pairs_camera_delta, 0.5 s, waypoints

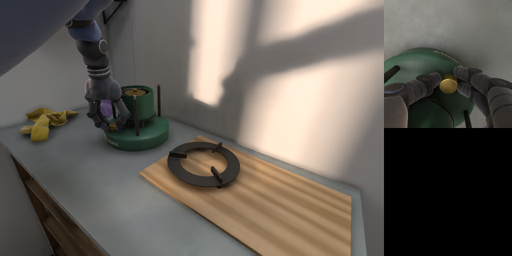R -283 -12 685, -3 82 58, -98 -13 12, 24, tips 0 -23 176, 15 19 177, -15 28 178. Camera 1239, 6 -89 -45

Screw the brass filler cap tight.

position x=-7 y=-1 z=+3 rotation rx=-2.2 ry=+33.6 rz=+17.4 grip=-22 thumb thumb_x=+0 thumb_y=+12 thumb_z=-6 index index_x=+0 index_y=-9 index_z=-4 middle middle_x=+0 middle_y=-13 middle_z=-4
